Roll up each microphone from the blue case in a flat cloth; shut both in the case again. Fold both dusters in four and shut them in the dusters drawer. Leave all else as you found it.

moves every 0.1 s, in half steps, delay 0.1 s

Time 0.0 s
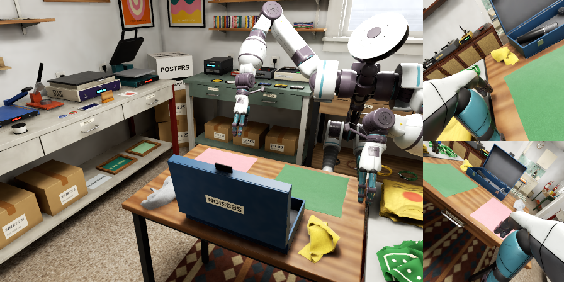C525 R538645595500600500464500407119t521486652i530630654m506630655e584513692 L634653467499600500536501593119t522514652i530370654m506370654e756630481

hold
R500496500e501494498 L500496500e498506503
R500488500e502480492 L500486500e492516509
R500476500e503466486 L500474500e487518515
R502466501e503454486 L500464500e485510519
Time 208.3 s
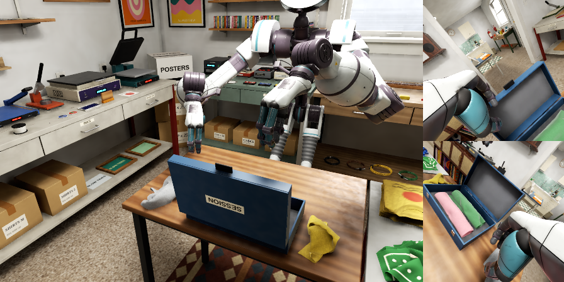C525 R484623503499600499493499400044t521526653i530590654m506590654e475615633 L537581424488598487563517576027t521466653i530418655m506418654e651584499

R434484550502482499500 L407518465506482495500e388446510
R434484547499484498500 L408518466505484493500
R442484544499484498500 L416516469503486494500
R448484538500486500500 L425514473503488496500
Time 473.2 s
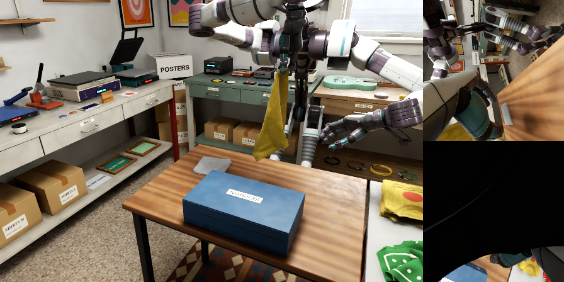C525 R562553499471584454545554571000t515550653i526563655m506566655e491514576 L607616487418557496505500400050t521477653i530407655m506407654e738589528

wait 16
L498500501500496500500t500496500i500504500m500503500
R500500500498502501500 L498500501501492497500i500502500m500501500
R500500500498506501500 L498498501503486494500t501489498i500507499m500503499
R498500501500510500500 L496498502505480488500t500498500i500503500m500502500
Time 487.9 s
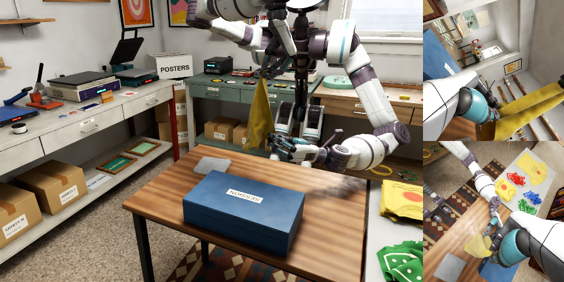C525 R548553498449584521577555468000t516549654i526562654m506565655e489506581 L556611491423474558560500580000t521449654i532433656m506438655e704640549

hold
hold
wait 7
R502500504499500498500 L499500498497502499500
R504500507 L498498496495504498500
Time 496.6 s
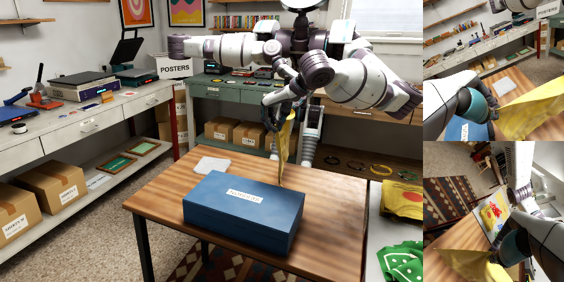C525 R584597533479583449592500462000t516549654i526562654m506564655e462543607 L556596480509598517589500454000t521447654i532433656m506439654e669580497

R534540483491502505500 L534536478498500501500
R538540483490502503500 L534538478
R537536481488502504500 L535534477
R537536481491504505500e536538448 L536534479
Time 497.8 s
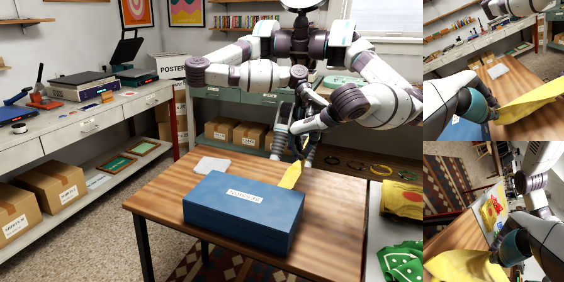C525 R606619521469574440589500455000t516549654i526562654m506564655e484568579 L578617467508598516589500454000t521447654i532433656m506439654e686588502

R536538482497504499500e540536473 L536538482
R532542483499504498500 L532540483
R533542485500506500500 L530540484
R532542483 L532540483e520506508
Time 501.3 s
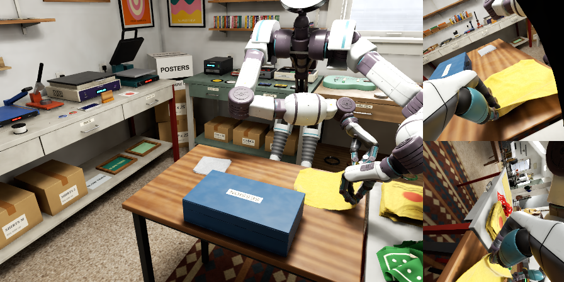C525 R646649500461573444582500442000t516549654i526562654m506564655e532600560 L618648447508598516589500454000t521447654i532433656m506439654e703594509

hold
hold
hold
R500500500500502500500
R498498501 L498498501
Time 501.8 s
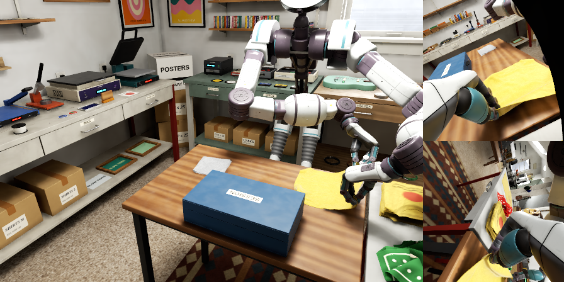C525 R646649500461573444582499442000t516549654i526562654m506564655e532601561 L618648446508598516589500454000t521447654i532433656m506439654e703594509

R495492503500500500500 L495492503
R489482506500496500500 L489482506
R482472509 L484472508
R477462512500496500500 L477462512
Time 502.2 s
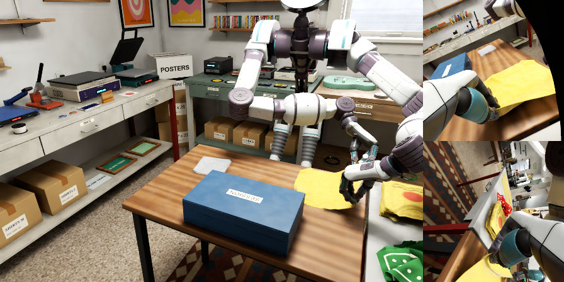C525 R646648501461573444582499443000t516549654i526562654m506564655e531601561 L617647447508598516589500454000t521447654i532433656m506439654e703593509

R472454515501494502500e463468499 L473454514e501484493
R470450516503492501500e459462499 L470450516
R467448515502494499500e456462502 L472448515500498500500
R470448516502494499500 L470448516
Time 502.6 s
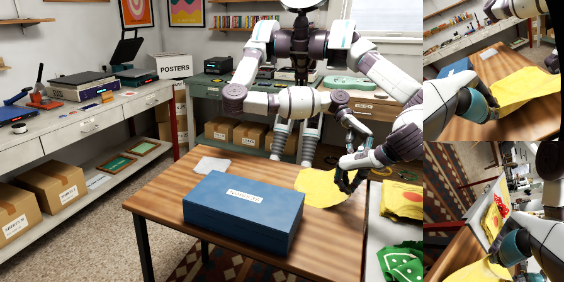C525 R640639504463573443584500446000t516549654i526562654m506564655e524595561 L612638449508598515589500454000t521447654i532433656m506439654e703590508

R470448516502494499500 L470446516
R472448515503494501500 L470448516
R471446513503494501500 L473448514
R475444513502494499500e465458502 L477446512
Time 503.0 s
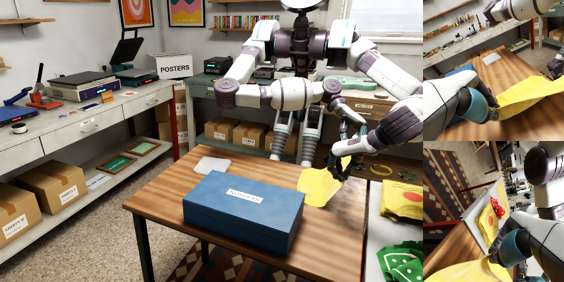C525 R634629507467574442587500450000t516549654i526562654m506564655e516589562 L606627453508598515589500454000t521447654i532433656m506439654e701588506

R477444512504494498500 L479444511
R479444511504494498500 L479444511
R478442509502494499500 L479444511
R480442510502494499500 L482442509e490476489
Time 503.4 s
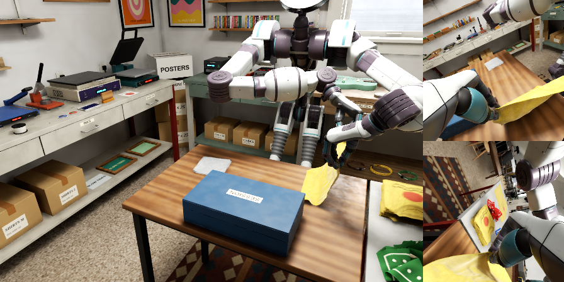C525 R630618509470575442589500454000t516549654i526562654m506564655e509581563 L602616455508598515589500454000t521447654i532433656m506439654e699585504

R483440506504496498500 L484444508e492474488
R488440504504496498500 L488440504
R495440503504494500500e487454497 L493442504
R497440499504494500500e489452497 L498442501
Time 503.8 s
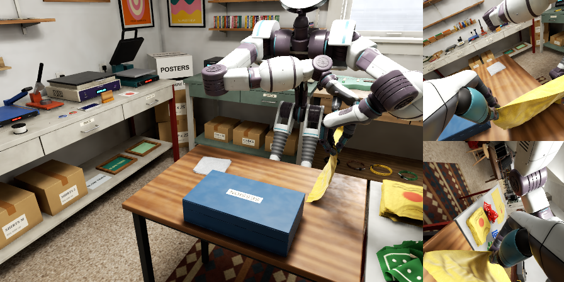C525 R626606511473577442591500457000t516549654i526562654m506564655e504573564 L599605457508598515589500454000t521447654i532433656m506439654e697580502

R497446499504494498500e492456497 L500448500
R498462501504496498500 L500462500
R499472498 L499470498
R499484498 L499484498
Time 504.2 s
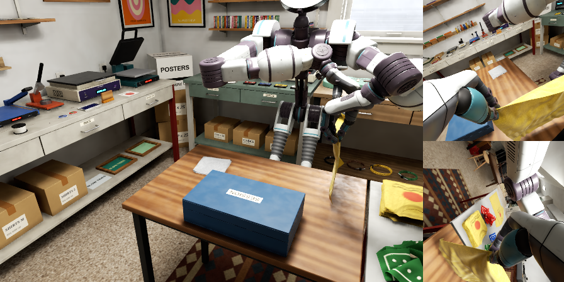C525 R626596511476578443592500461000t516549654i526562654m506564655e502565563 L598595457508598516589500454000t521447654i532433656m506439654e696576501

R500494500 L500494500
hold
hold
hold
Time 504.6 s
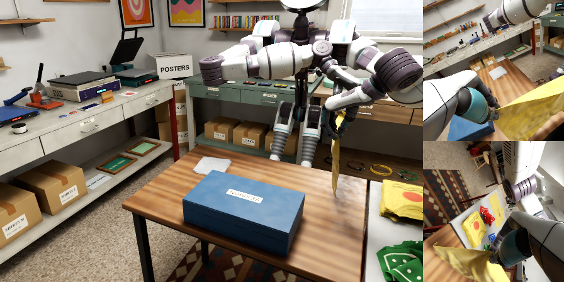C525 R626593511476578443592500461000t516549654i526562654m506564655e502564563 L598592457508598516589500454000t521447654i532433656m506439654e695575500

hold
hold
hold
hold
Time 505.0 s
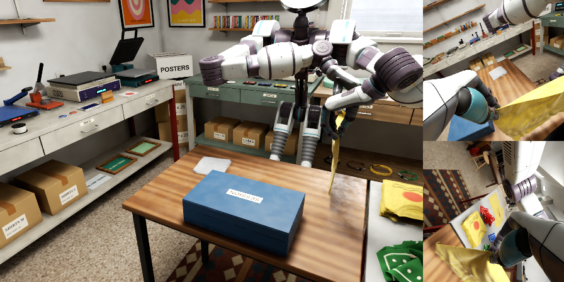C525 R626593511476578443592500461000t516549654i526562654m506564655e502564563 L598592457508598516589500454000t521447654i532433656m506439654e695575500

hold
hold
hold
hold
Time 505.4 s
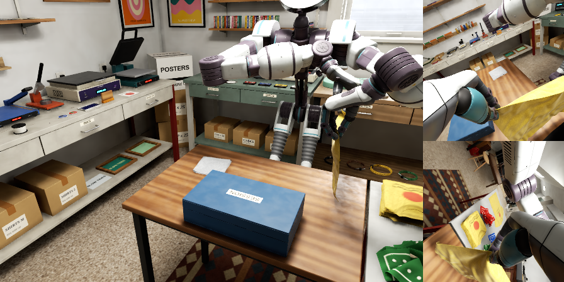C525 R626593511476578443592500461000t516549654i526562654m506564655e502564563 L598592457508598516589500454000t521447654i532433656m506439654e696575500

hold
hold
hold
hold
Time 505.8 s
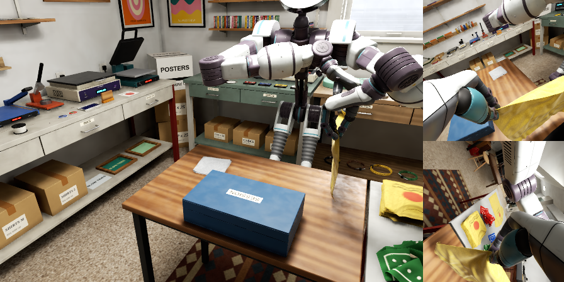C525 R626594511476578443592500461000t516549654i526562654m506564655e502564563 L598592457508598516589500454000t521447654i532433656m506439654e696575500

hold
hold
hold
hold
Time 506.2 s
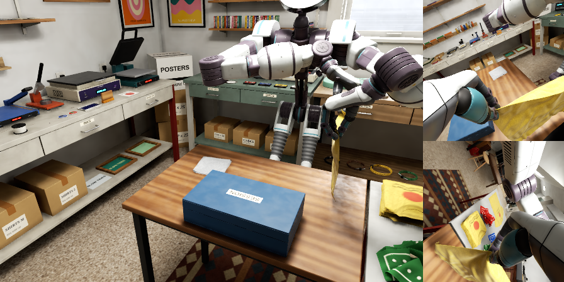C525 R626593511476578443592500461000t516549654i526562654m506564655e502564563 L598592457508598516589500454000t521447654i532433656m506439654e696575500

hold
hold
R498504501 L498504501
R496510500 L496510500
R490520503502498499500 L490520503
